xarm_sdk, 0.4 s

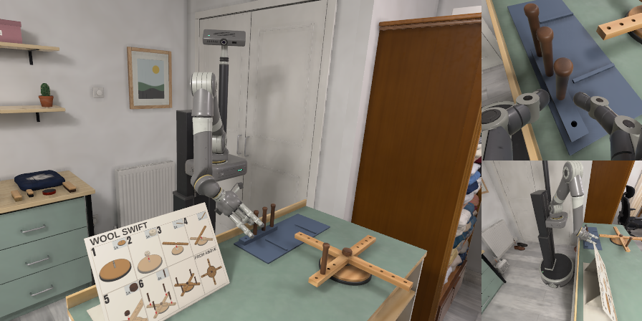R 396 -70 108, 33 67 -67, 90 -44 0, 32, tips 0 -29 175, 30 121 160, 0 26 178, -30 124 157. Base. Camera 1265 -997 710, -69 68 -25, 70 72 4
arm.set_servo_cartesian([396.2, -69.8, 108.0, -180.0, -48.1, 63.7])
arm.set_gripper_position(179)
arm.move_thumb(0.0, -28.9, 175.4)
arm.move_index(30.3, 121.4, 160.0)
arm.move_middle(0.0, 26.4, 177.7)
arm.move_ring(-30.3, 124.3, 157.1)
base.move(0.0, 0.0, 0.0)

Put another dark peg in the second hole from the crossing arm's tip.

arm.set_servo_cartesian([407.0, -50.4, 88.3, -180.3, -47.5, 64.3])
arm.set_gripper_position(162)
arm.move_thumb(0.0, -28.0, 176.1)
arm.move_index(30.3, 121.7, 159.6)
arm.move_middle(0.0, 25.8, 177.8)
arm.move_ring(-30.3, 125.0, 157.0)
